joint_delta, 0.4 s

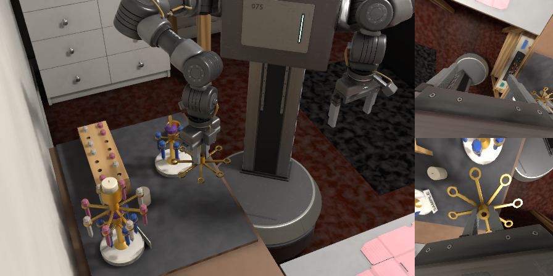R joints 108 15 -115 95 -69 15 108, 544 -134 180, 1 0 -100, -88 48 -1, 23. L joints 140 34 -125 128 -62 29 -139, 420 249 311, 0 0 -100, 67 -74 0, 110. Torso joints 684. Base. Camera 1465 125 1116, -72 -19 -67, -25 97 0

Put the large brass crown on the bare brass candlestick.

R590628515686472528437490 L500500500502500498501500 T501 B500500500
